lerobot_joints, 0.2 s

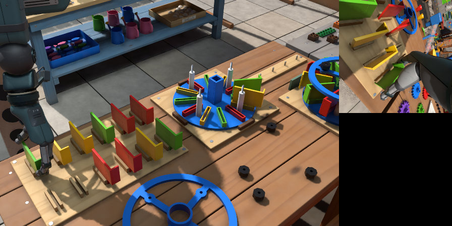R joints 97 49 114 -9 -44, -10 -482 55, -41 10 -91, 46 -83 -30, 89, tips 15 -6 125, 21 100 126, 4 96 126. Torso joints 724. Base. Camera 128 -1149 680, 22 74 -64, 96 -29 0
{"j1.pos": 96.8, "j2.pos": 49.3, "j3.pos": 114.2, "j4.pos": -8.9, "j5.pos": -44.4, "grip.pos": 93, "thumb_x.pos": 15.0, "thumb_y.pos": -5.9, "thumb_z.pos": 124.9, "index_x.pos": 20.9, "index_y.pos": 99.6, "index_z.pos": 126.0, "middle_x.pos": 4.3, "middle_y.pos": 96.4, "middle_z.pos": 125.9, "t1.pos": 723.8, "forward.pos": 0.0, "left.pos": 0.0, "turn_left.pos": 0.0}

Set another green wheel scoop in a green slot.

{"j1.pos": 96.8, "j2.pos": 43.6, "j3.pos": 116.3, "j4.pos": -5.2, "j5.pos": -44.5, "grip.pos": 77, "thumb_x.pos": 15.6, "thumb_y.pos": 13.2, "thumb_z.pos": 127.9, "index_x.pos": 20.9, "index_y.pos": 85.7, "index_z.pos": 128.5, "middle_x.pos": 4.4, "middle_y.pos": 92.5, "middle_z.pos": 126.0, "t1.pos": 723.9, "forward.pos": -0.1, "left.pos": 0.0, "turn_left.pos": 0.0}
